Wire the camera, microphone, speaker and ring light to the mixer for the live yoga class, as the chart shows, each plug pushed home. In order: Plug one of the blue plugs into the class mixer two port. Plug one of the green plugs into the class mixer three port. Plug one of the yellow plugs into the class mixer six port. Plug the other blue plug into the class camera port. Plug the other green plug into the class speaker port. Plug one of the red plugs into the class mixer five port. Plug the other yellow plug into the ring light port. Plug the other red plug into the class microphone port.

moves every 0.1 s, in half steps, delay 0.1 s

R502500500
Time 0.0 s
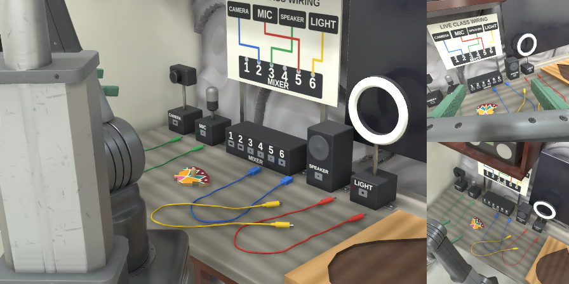C521 R441591574590518541540507409110e414501517

B501502497
B504506489
B507513477
B511519466
B515525455
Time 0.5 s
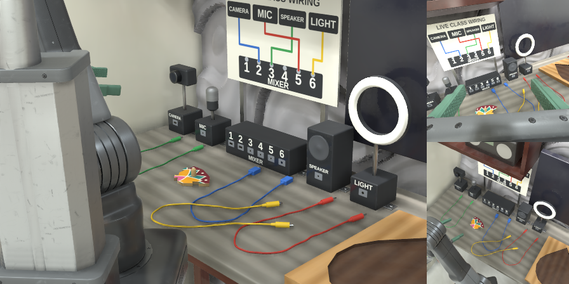C521 R443591576591518536536507407110e413501520

B519529446
B522534437
B524537431
B526540426
B528542422
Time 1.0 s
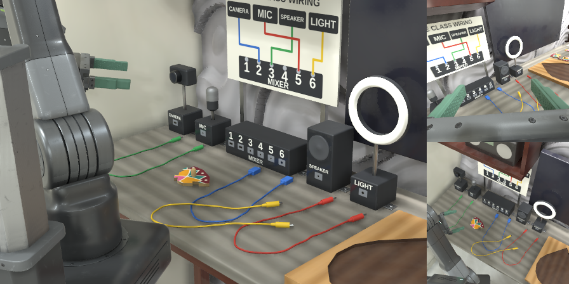C521 R452591589598518512511507401110e409501543

B529542420
B528542421
B527541423
B526540426
B524537431
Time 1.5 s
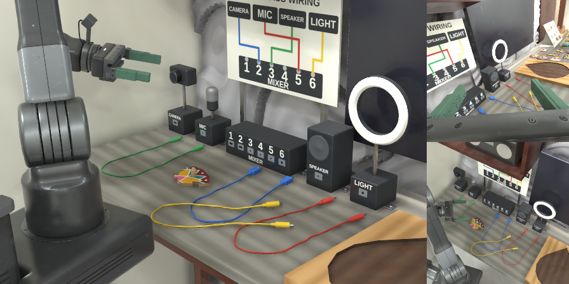C521 R464591600597518486485507401110e411501564

B522533438
B519529446
B515524455
R500498497 B511519466
B507513477
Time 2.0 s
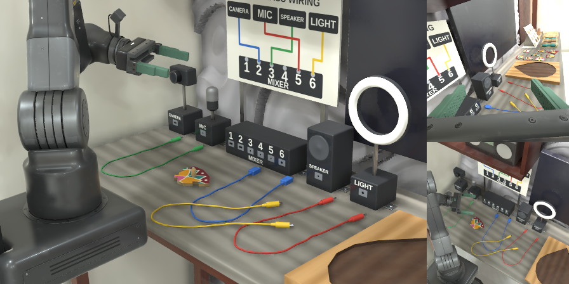C521 R477591606592518466464507407110e418501585

B503506489
hold
hold
hold
hold
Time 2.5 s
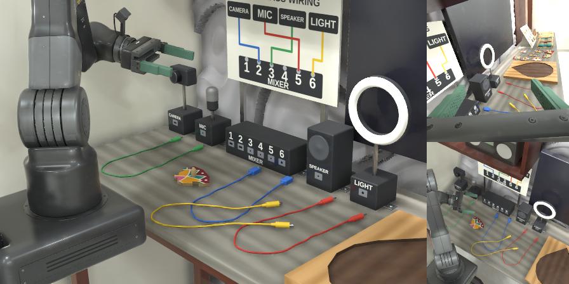C521 R478591606592518464462507408110e418501586

hold
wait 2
R502504497501500503500
R507516493503504507500
R515530488507506511500
R520546484511508516500
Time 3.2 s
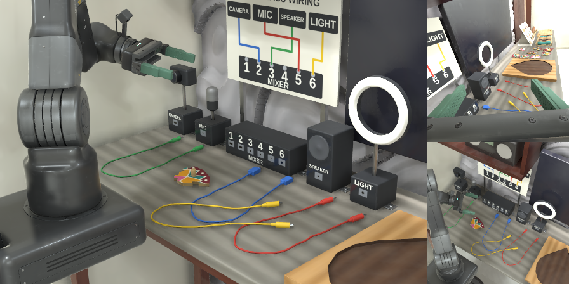C521 R479595606590523462460507409110e419501587

R521558478515512521500
R520572475519516526500
R521582473524518529500
R520590472529522533500
R514596471534526536500
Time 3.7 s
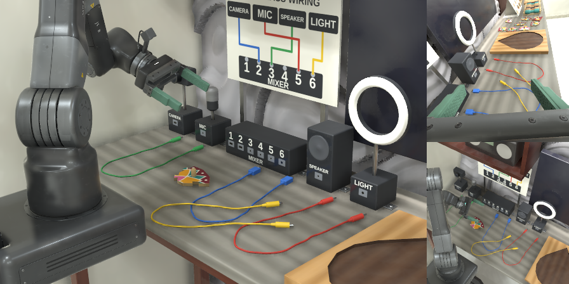C521 R485615599575551457444512418110e427503590

R509600475540530534500
R506598480544534535500
R503594488550538534500
R505586496555540532500
R506576506558542527500
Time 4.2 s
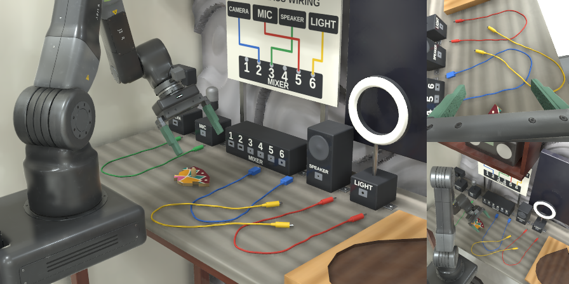C521 R487641595539586467417519448110e442505590

R512564515561546524500
R519552519561548519500
R531536522561548515500
R543522522560548510500
R554508520559548504500
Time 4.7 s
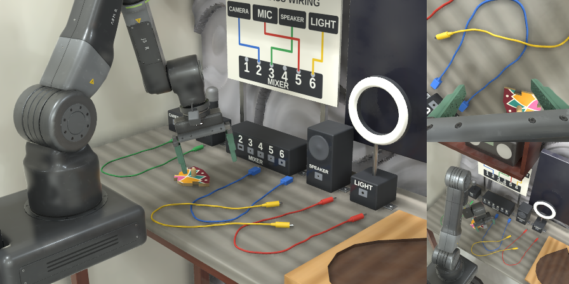C521 R494653601518598508402518501110e458509586

R561498512557546500500
R566486504553544498500
R569480496550542496500
R569474489545540493500
R564472484538534488500
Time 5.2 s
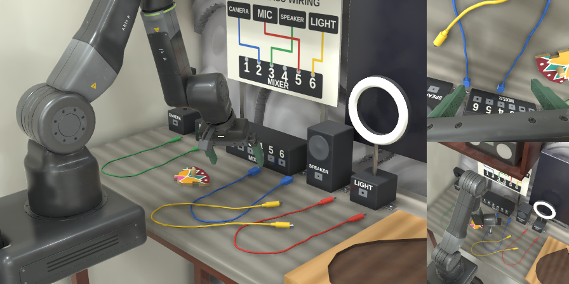C521 R512650602530585544412507546110e472512577

R558472480532530490500
R547476478527526491500
R537478478521520492500
R527482484516514493500
R516488489509508496500
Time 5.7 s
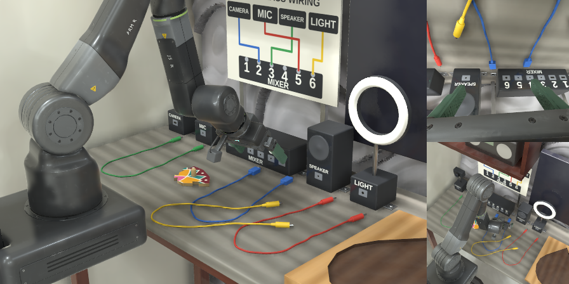C521 R524644597546571554424500565110e478513572

R505494496504504498500
hold
hold
R498500499
hold
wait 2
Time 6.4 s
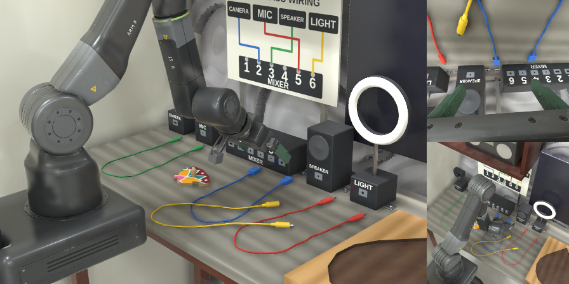C521 R525644596548569554425500567110e479514571

R498498499
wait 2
R508512510500500500485
R519526522500500500460
R533544535498498499460
R541554544499498497460
R543560548501498498464
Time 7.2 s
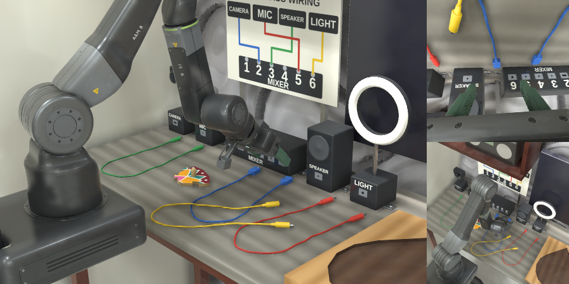C521 R532652603548569554425500566055e486522578

R541558544500500500478
R529548530500500500500
R514538516
R506532506
R502528504
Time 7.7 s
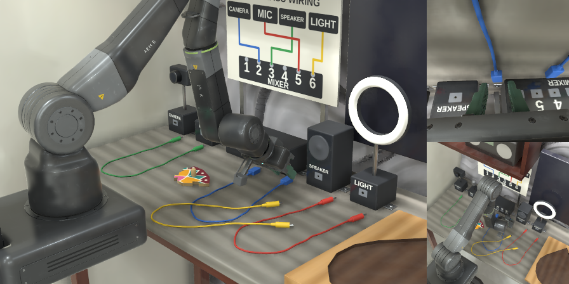C521 R539665610548569555425500566033e494535586

R500518500
hold
hold
R498498499500500500467
hold
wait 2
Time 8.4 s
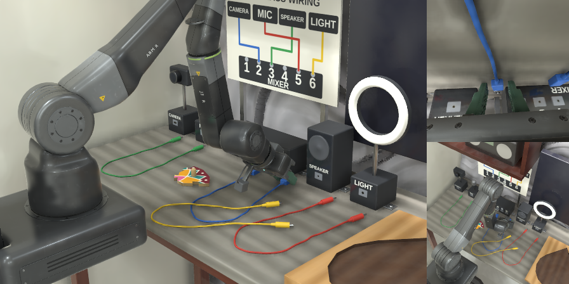C521 R539668611548569554425500566033e495537587

hold
hold
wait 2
R496476500
R488452500
R468430499502500497500
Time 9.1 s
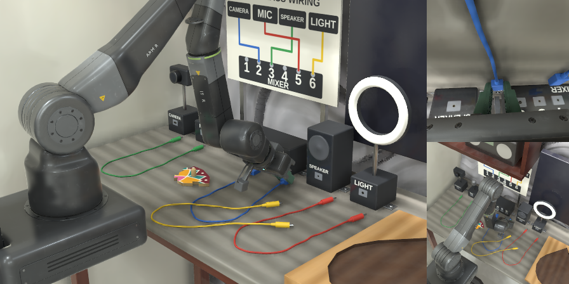C521 R539665611548569555425500566018e492533585

R448420503506502494500
R428434521505506496500
R417462542504508498500
R411486560501508498500
R412500565500508500500
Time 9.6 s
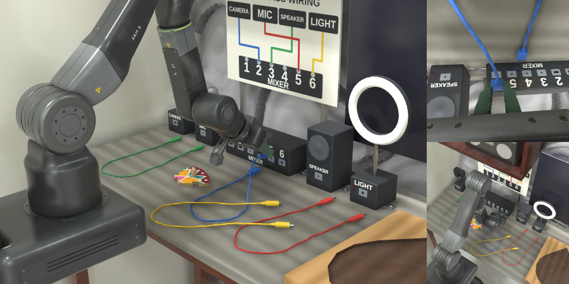C521 R522650616552566555428500569018e472520593

R412508568499508502500
R420514568499508502500
R432528566498508503500
R448540564497506505500
R468542551497502505500
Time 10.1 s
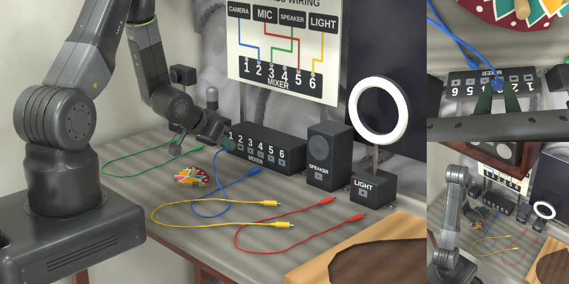C521 R501654634555567549433500574018e453524610

R483536534498500503500
R495520516499500502500
hold
hold
hold
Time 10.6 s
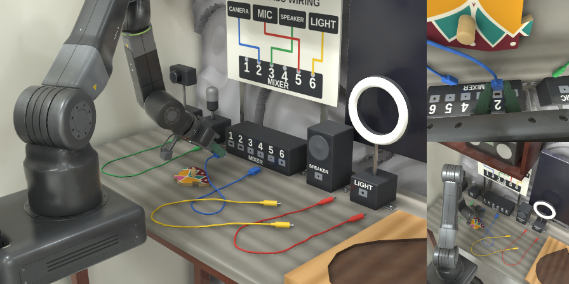C521 R498661641554569548434500575018e452528615

hold
hold
R501498498
hold
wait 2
R513498506500502500500
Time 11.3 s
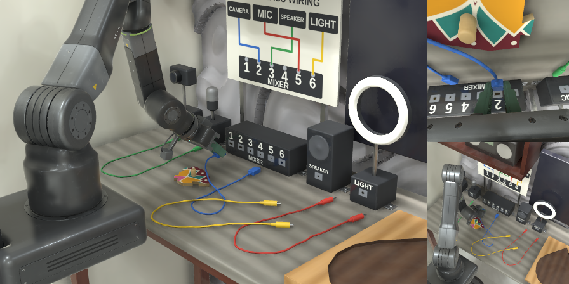C521 R498661641554569548434500575018e452528614

R526498514
R537498521
R537498523
R531498522
R523498517
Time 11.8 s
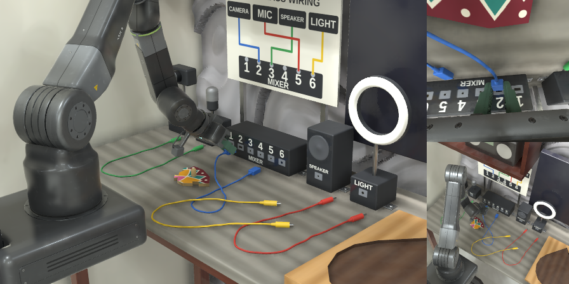C521 R506661646555569547434500575018e457528613

R518498513
R516498512
R518498513501502498500
R519498514
R518498513
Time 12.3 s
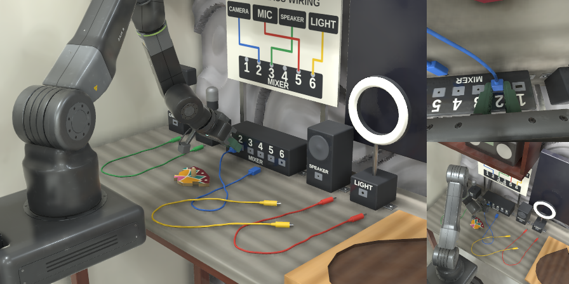C521 R509661649555570546435501576018e458529612

R512498507
R503498502
R498498496
R496498495
hold
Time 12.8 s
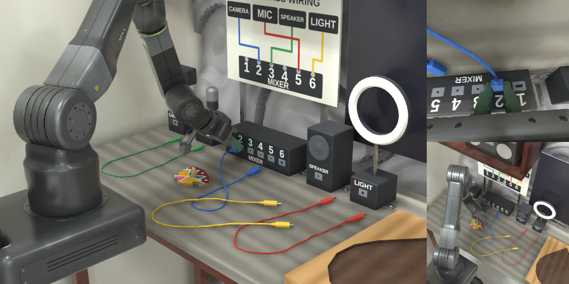C521 R509661649555569547435500576018e458529613

hold
R499498494500500500515
hold
hold
hold
hold
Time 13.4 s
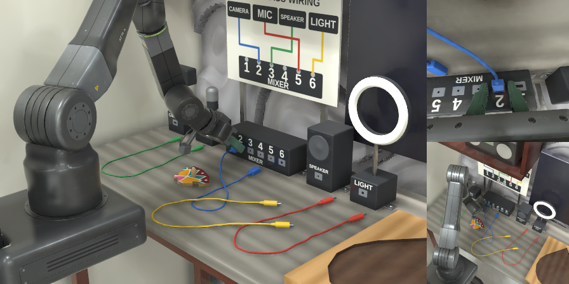C521 R509661649555569547435501576033e458529613

R498498499
R495488497
R486468491
R470450491501500498500
R446438496505500496500
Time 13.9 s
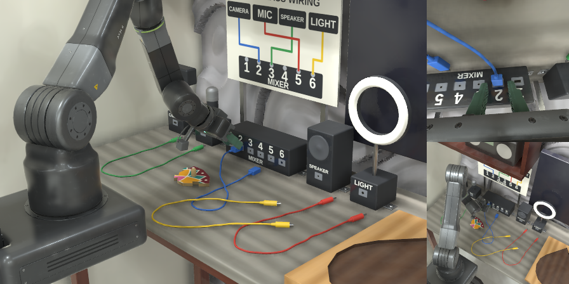C521 R506655648556568547435501576033e454523609

R426446517
R417468545502498497500
R417488568
R419498577
R421504580502498501500
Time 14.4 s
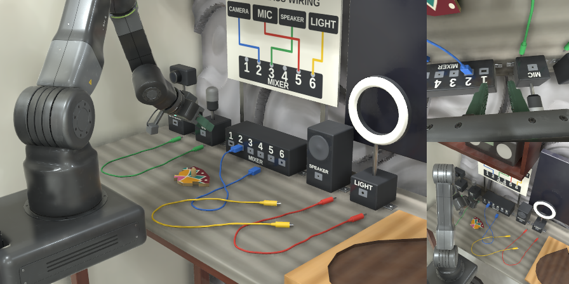C521 R485647660557566549434501575033e438518609

R421510580501496503500
R420516578499496502496
R424526573498498503500
R435530563500498504494
R452526546500498504500
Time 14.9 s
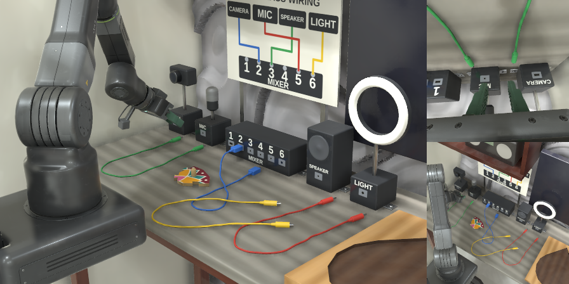C521 R464653680555567549433500574027e428525618

R471518524
hold
hold
hold
hold
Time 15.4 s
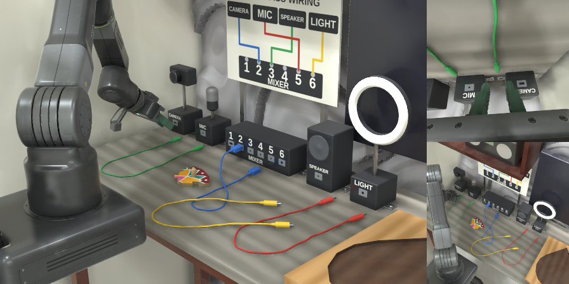C521 R461656683554568549433500574027e426527620

hold
R508512505
R518528513
R522540518
R520542517500498500500
R516538512
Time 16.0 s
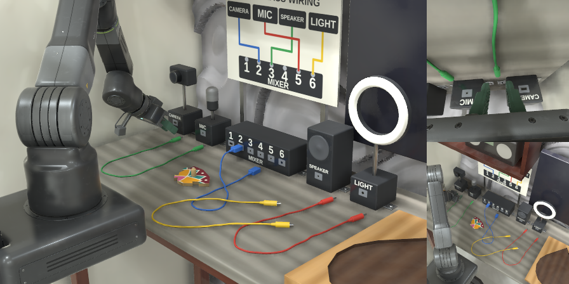C521 R464662687554568549433500574027e429534626

R508528505
R503514499
hold
hold
R499498497500500500473
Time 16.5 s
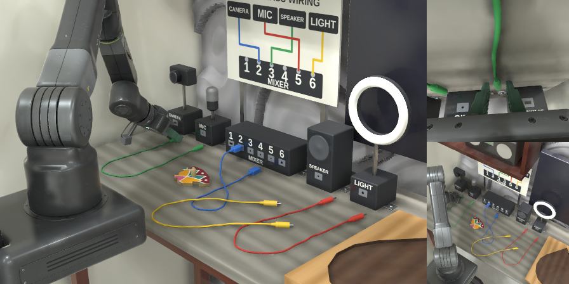C521 R466668688554568550432500573027e429538628

hold
hold
hold
hold
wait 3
R499478497
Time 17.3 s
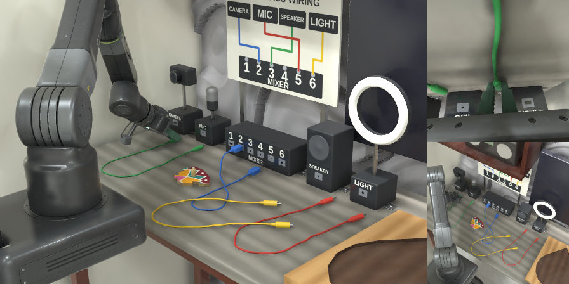C521 R466668688554568550432500573011e429538628

R498456492501500498500
R496432476502500497500
R497420460505500496500
R510426440506502494500
R525446423
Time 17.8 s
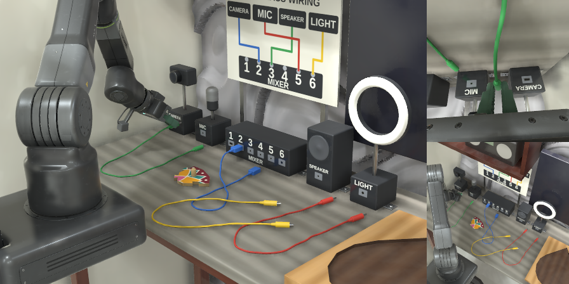C521 R466651680556565552432500573011e428524618

R543472416502502497500
R554490414
R560502412
R560504412500502500500
R560506412
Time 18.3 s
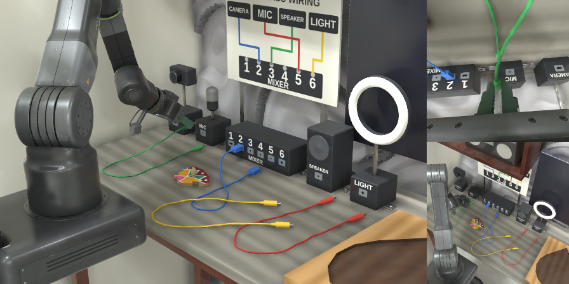C521 R480648658556564552433500574011e435518611

R559506414498502499500
R560512415
R562518421499504502500
R559532436498504503500
R554542451496502502500
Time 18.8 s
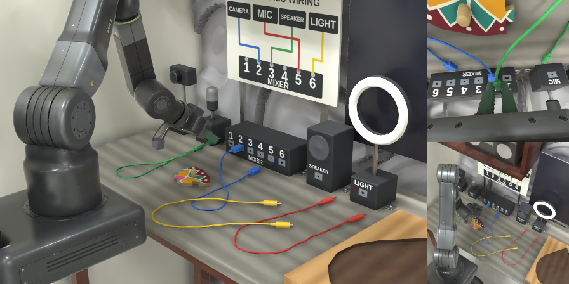C521 R497653638556566550434500575011e450522610

R542544467496500502500
R529534480498500503500
R514518490
hold
hold
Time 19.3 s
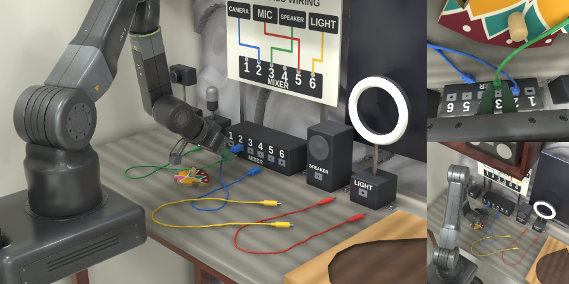C521 R504661633555568548434500575011e459528612

hold
R515498510
R529498521
R538500526499500502500
R536500525
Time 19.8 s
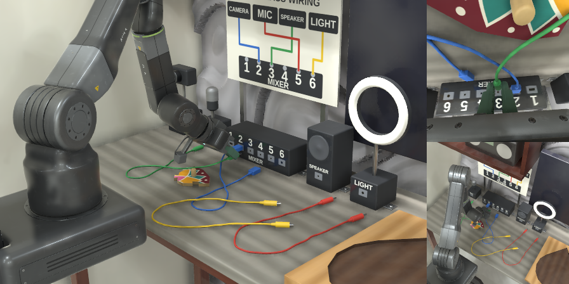C521 R509661637555569548434500575011e461528611

R529498521
R521498516
R518498513
R516498515
R520498517
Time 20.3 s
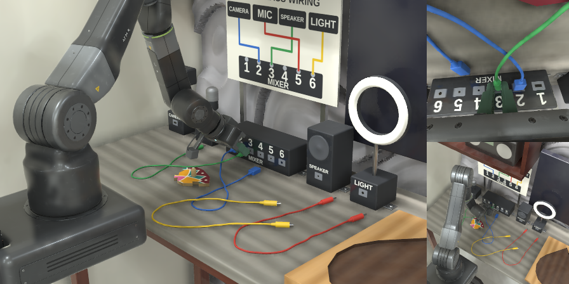C521 R515661641554569547434500575011e463529610

R520498517501500498500
R518498516
hold
R504496505
R497496498
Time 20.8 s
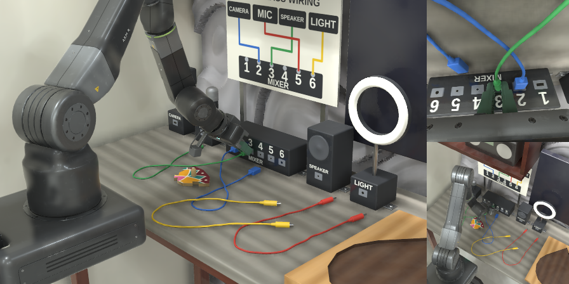C521 R516661642554570547434500575011e464529609

hold
R497498498
hold
hold
R497496498500500500516
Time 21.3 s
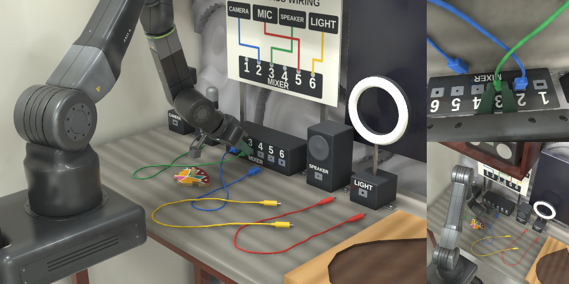C521 R516661642555569548434500575011e464529610

hold
hold
hold
hold
hold
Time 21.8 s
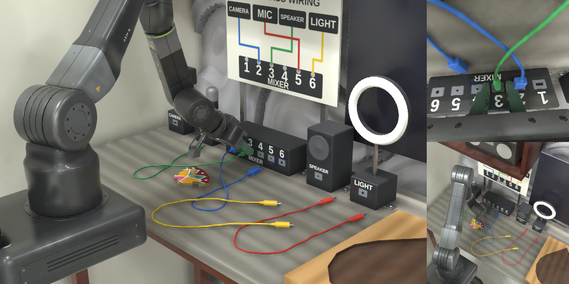C521 R515661642555569547434500575027e463529610

R498490496
R492474490
R484456476501500498500
R476442456502500497500
R479446440505504496500
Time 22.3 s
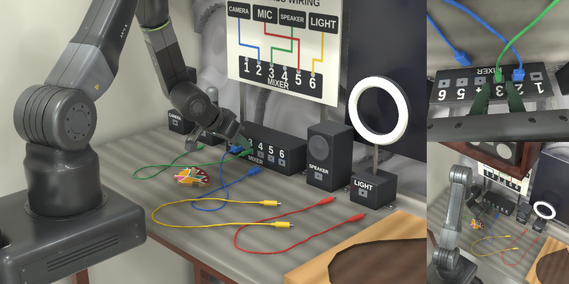C521 R513654639555568548434500575027e461524606

R489464431504512498500
R500482432501522498500
R508492439500530500500
R511498441500534500500
R512500439500536500500
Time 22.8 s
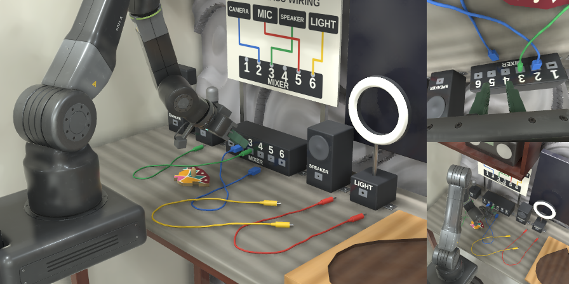C521 R512647620565567536451500587027e458516597

R512502436499536502500
R513502435499536502500
R513502435499536502500
R512504436499536502500
R511508438499536502500
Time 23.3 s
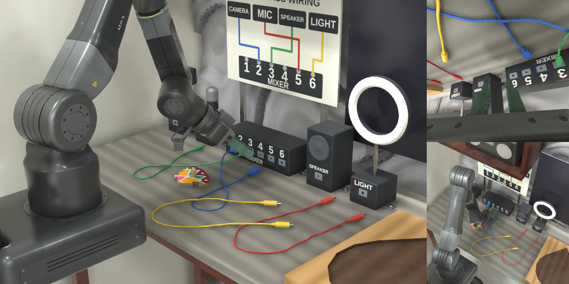C521 R516648603572568513483500598027e462515593

R510510440499536502500
R508516434501534503500
R511526422500534504500
R509528425500530504500
R506524445501522503500
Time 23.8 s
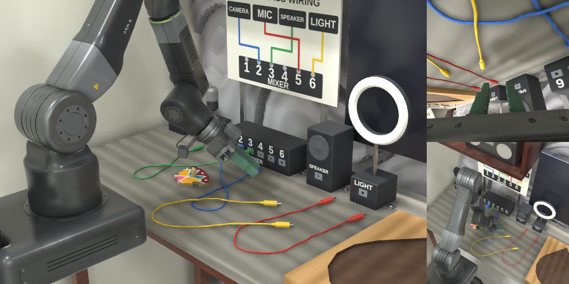C521 R519654585571570490514500599027e471518591

R501514468501512503500
hold
R499500497500502500500
hold
hold
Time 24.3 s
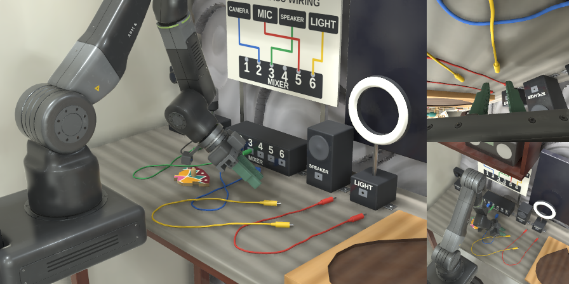C521 R520656581569571486520500598027e474520590

hold
hold
hold
R497498501
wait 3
R509514494500500500497
R520530491
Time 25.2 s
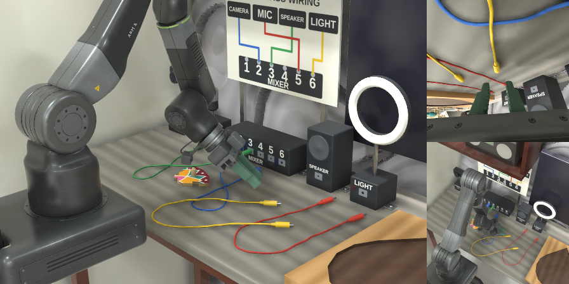C521 R520656581569571486520500598027e475521591

R527540491
R526542493
R519538493
R510530495501498498497
R504516498
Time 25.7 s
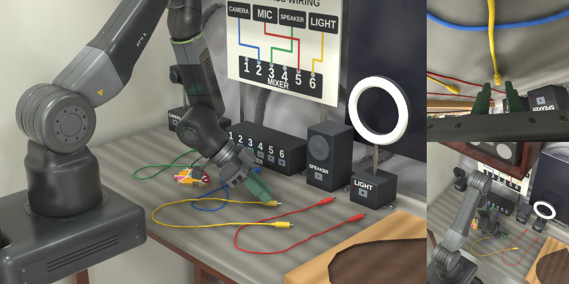C521 R526666580569571486520500598021e484531595

R500504500500500500500
hold
R498498499500500500480
hold
hold
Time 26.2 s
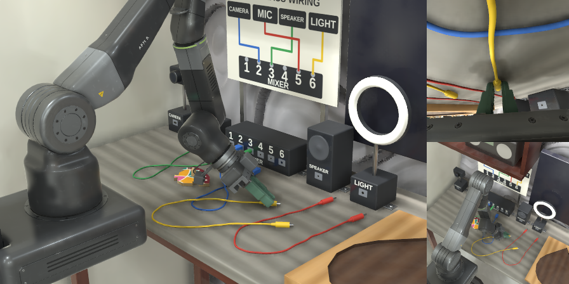C521 R527668580570571487519500598011e484532595

hold
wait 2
R497478501
R498454503500498500500
R498430518499490497500
R499422535500480493500
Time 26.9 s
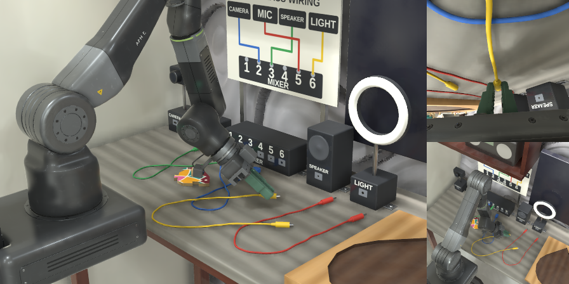C521 R526659581570570489516500599011e479524590

R499442539500472493500
R499472535499468497500
R498492534498464499500
R495496535501462498500
R495498537501464498500
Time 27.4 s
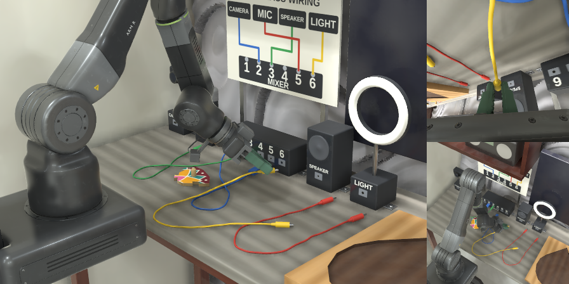C521 R526651591573568510486500599011e472518589

R494498539500464500500
R493502541500464500500
R493504538500462500500
R495506537500462500500
R494508536502464501500
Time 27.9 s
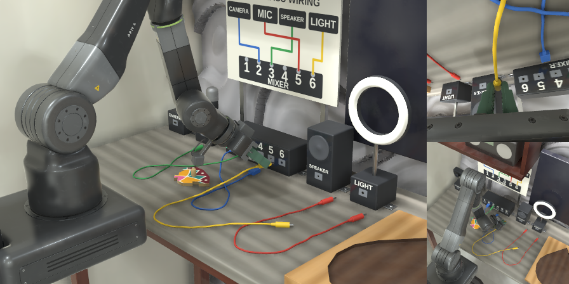C521 R525652602565568534453501588011e474520591

R493518541501468503500
R496530545499472502500
R499534539499480502500
R501534529498486503500
R500520514
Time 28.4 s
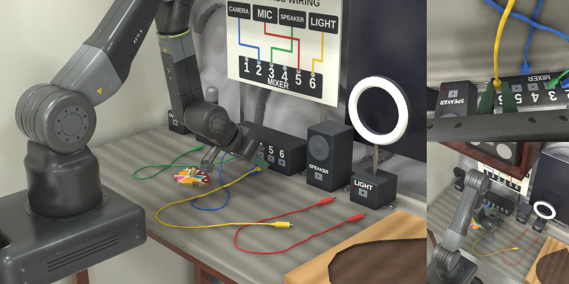C521 R524660612554570546435500576011e479528595

hold
hold
hold
R515498510
R533498523500498500500
R538500526
